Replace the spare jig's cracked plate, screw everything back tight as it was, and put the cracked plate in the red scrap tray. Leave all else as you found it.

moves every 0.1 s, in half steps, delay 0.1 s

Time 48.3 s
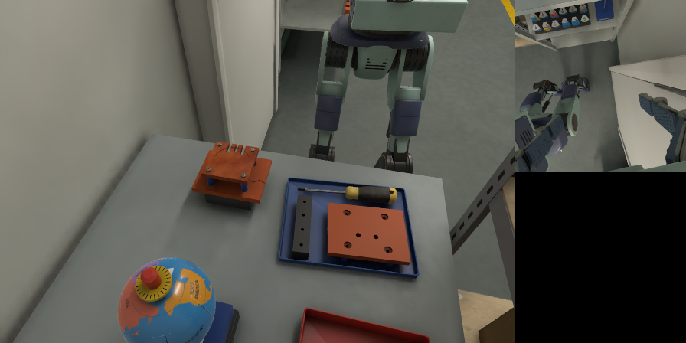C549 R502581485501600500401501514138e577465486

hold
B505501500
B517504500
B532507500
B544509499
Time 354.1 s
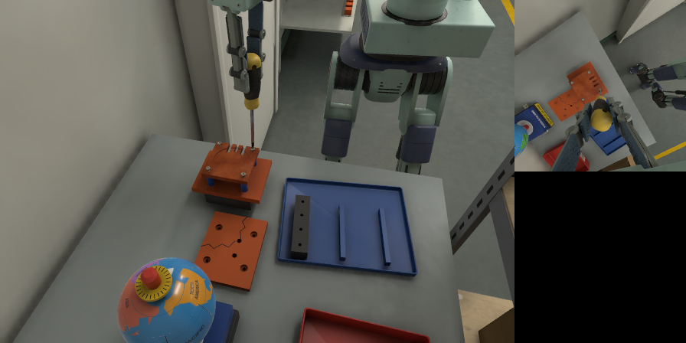C549 R493580375500600500529500596032e547478437

R499500498501392502500
R499500498500392500500
R500500497500392500500
R502498496500392500500e478510517
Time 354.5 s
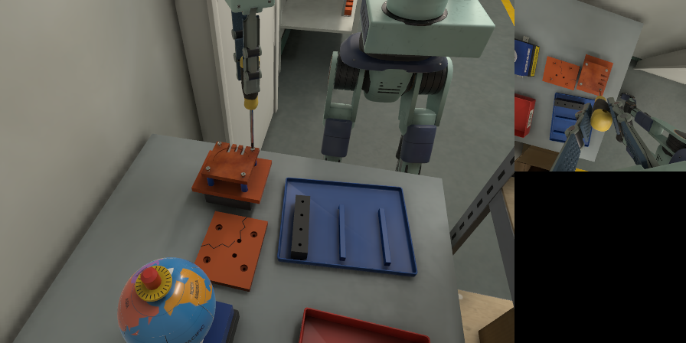C549 R493580374500600500449500586032e543479440

R502500496503390500500
R502500499503390500500
R503500498500390500500e476512521
R504500499500392500500
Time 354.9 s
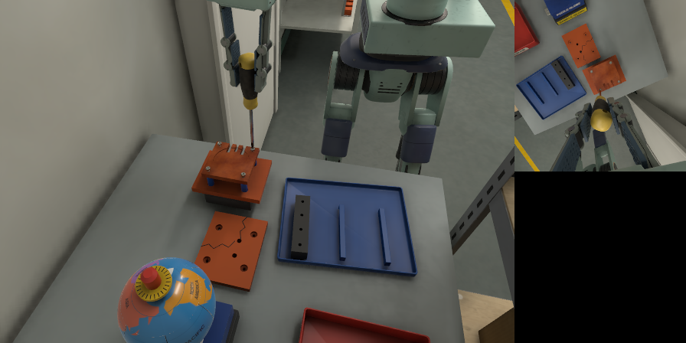C549 R493580374500600500402500520032e538482444

R503500500501388502500
R503500500501390502500e473518521
R503500500500390500500
R501500502502392499500
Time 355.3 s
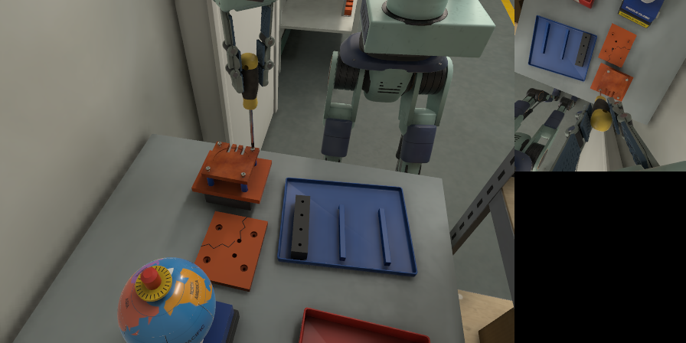C549 R494580374500600500420500440032e532486449

R503500500502392499500
R504500502501392502500e472526522
R502500503501392502500
R501500504500390500500
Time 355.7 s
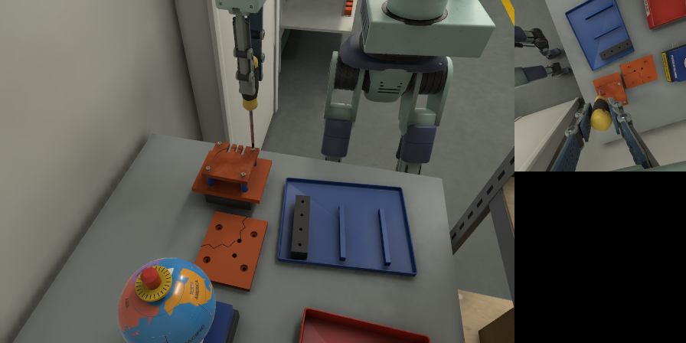C549 R495580374500600500491500400032e526491454

R500500503500392500500
R500500503500394500500e469534519
R501500504503390500500
R500500503501400502500
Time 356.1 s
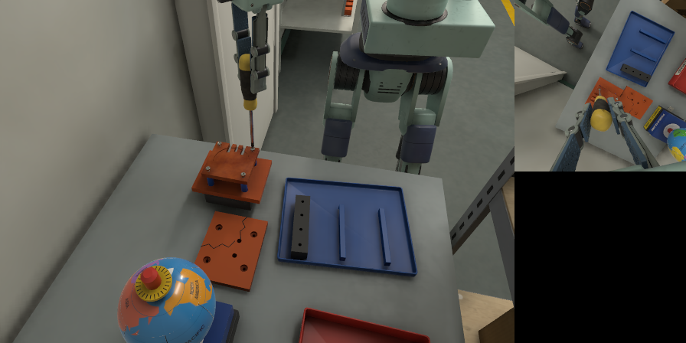C549 R495580375500600500568500427032e520498458

R500500500500438500500
R500500500
hold
R500500500500500500500
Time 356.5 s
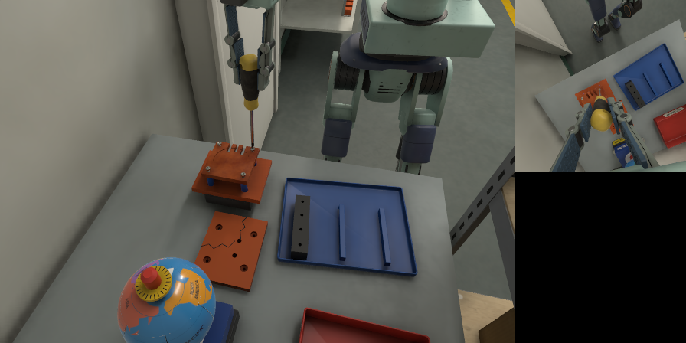C549 R494580375500600500590500457032e518500459

hold
hold
R500504500
R498506501
R498508501
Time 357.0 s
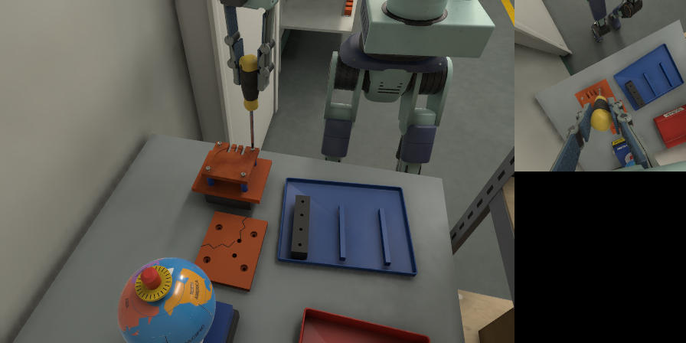C549 R494580375500600500590500457032e518500459

R498510501500506500500
R502506499500544500500e505492496
R500504497500584500500
R500504497500602500500
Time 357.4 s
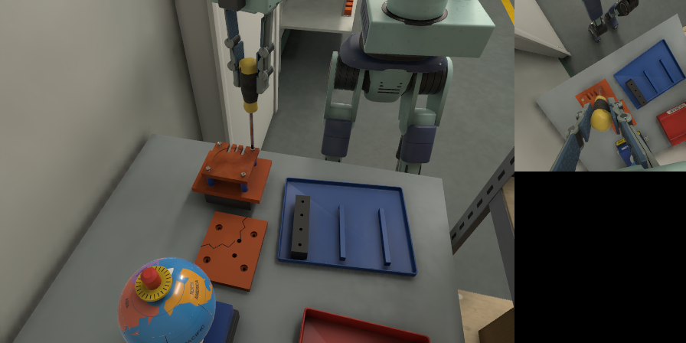C549 R494581375500600500578500438032e520498458

R500504497500604500500
R500504497500606500500e525472483
R499504496500604500500
R499504496499604498500
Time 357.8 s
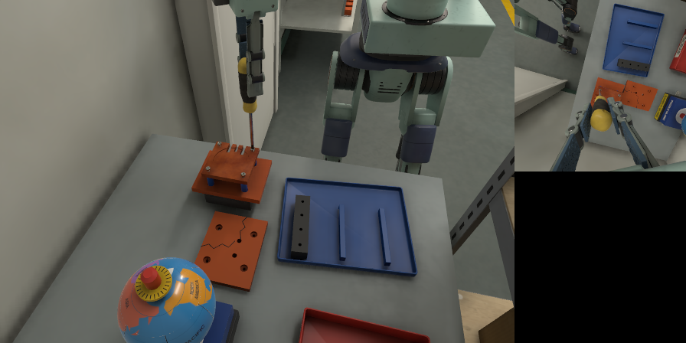C549 R494581374500600500512500401032e525492454

R498504497500608500500
R498504497500606500500e525480480
R498504497498606501500
R497504500498606501500
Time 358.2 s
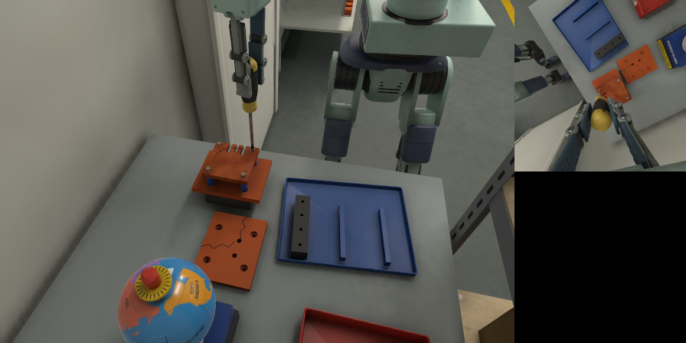C549 R494581374500600500438500422032e531487449

R497504500497606500500
R496504498499604498500e521486481
R496504498500606500500
R497504500500606500500
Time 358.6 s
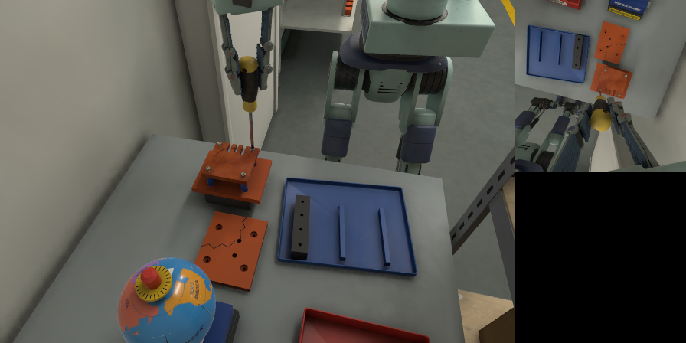C549 R493581374500600500401500490032e536483444

R498504501498606501500e520488484
R498504501498604501500
R497504502497606500500
R497504502499606498500
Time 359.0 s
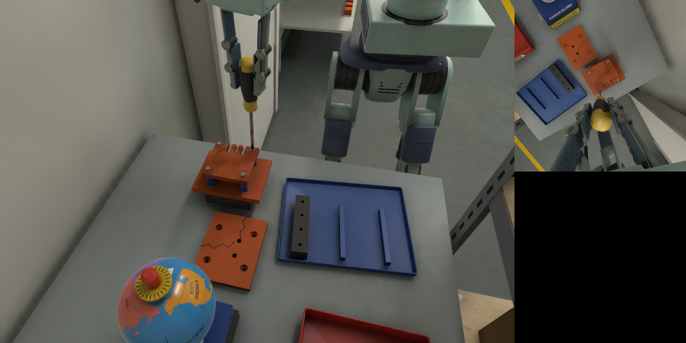C549 R493581374500600500423500564032e541480441

R500504503500606500500
R501504502500606500500e517492486
R501504502498606501500
R501504502498606501500
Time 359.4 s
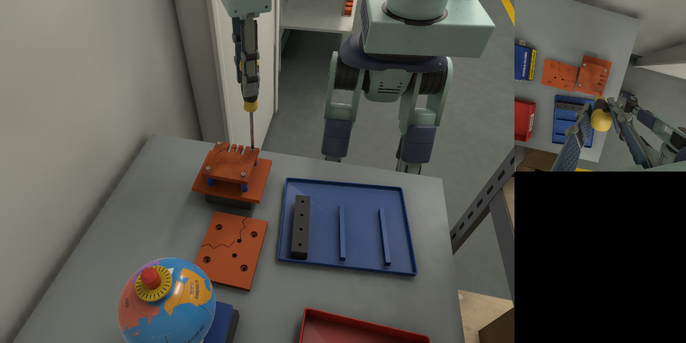C549 R493582375500600500492500600032e545479437

R501504502500606500500
R501504502500604500500
R501504502498604501500e513496490
R503504500498604501500
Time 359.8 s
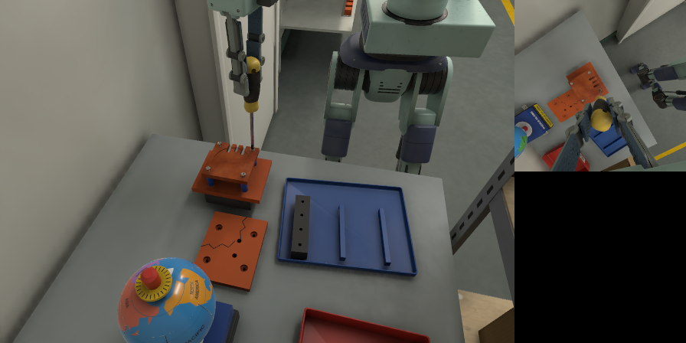C549 R493582376500600500566500575032e549477434

R503504500498604501500
R502504499500606500500
R503504498500604500500
R503504498498604501500
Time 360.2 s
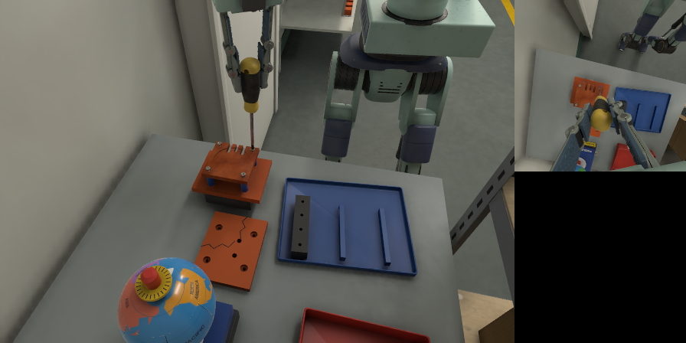C549 R494582376501600500600499506032e552477430

R502504499498598501500e511498491
R500496497
R499490498500500500500
R498488501500448500500
